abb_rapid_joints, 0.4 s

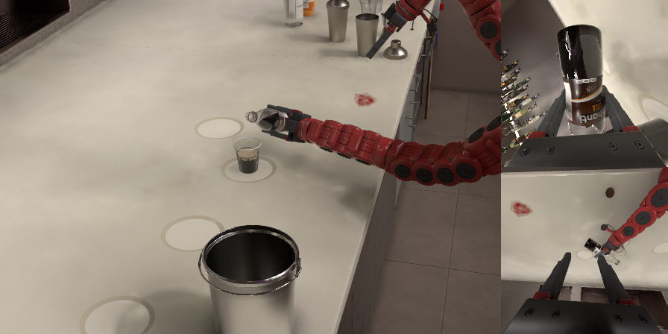R joints -64 33 16 11 0 -36 -9, 654 270 303, 45 36 -82, -63 78 0, 52. L joints 43 15 -8 13 39 -6 13, 814 522 94, 95 31 -7, -20 40 -89, 59. Torso joints 623. Camera -904 1439 1028, 78 -39 -49, -47 -88 -5
T_ROB_R: MoveAbsJ [-63.9,33.2,16.5,11.1,-0.1,-35.8,-9.1], vmax, fine, tool0;
T_ROB_R: g_MoveTo 52.4;
T_ROB_L: MoveAbsJ [43.0,15.2,-8.3,12.8,39.0,-6.3,13.3], vmax, fine, tool0;
T_ROB_L: g_MoveTo 59.3;
Set_torso [622.7];

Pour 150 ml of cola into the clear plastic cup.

T_ROB_R: MoveAbsJ [-64.0,33.1,16.5,11.2,0.0,-35.9,-9.1], vmax, fine, tool0;
T_ROB_L: MoveAbsJ [43.3,15.0,-8.1,13.5,37.0,-7.0,14.9], vmax, fine, tool0;
T_ROB_L: g_MoveTo 54.4;
